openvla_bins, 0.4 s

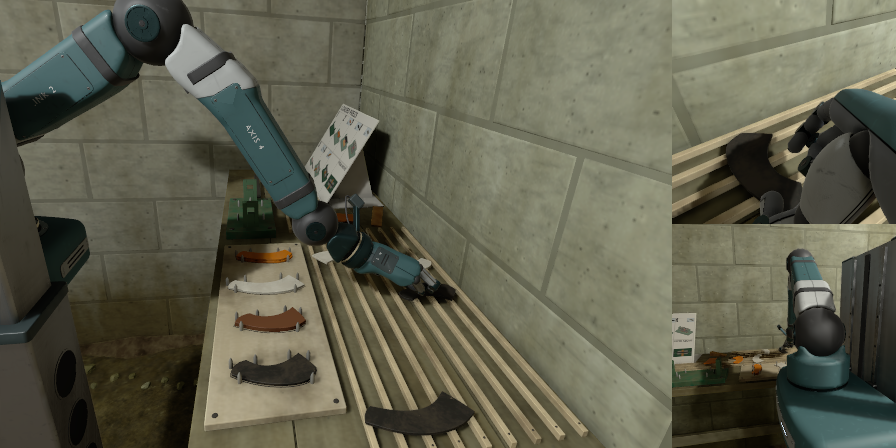R 144 113 771, 40 47 79, 79 27 -55, 27, tips 17 18 106, 16 76 107, 6 44 74. Base. Camera 425, 5 -92 -38

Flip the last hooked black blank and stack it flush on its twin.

127 132 130 128 129 128 72 128 128 128 128 128 128 128 128 128 128 128 128
